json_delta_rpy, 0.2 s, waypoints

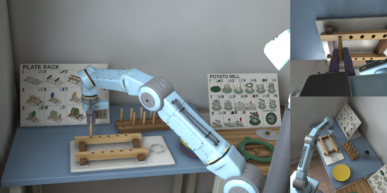R 717 33 984, 0 1 -100, -51 -86 0, 10. Camera -153 886 1638, 52 -75 -40, -80 -59 6

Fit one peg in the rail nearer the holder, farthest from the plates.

{"arm": {"position": {"x": -1.1, "y": 0.9, "z": -4.0}, "grip": 0.01}}
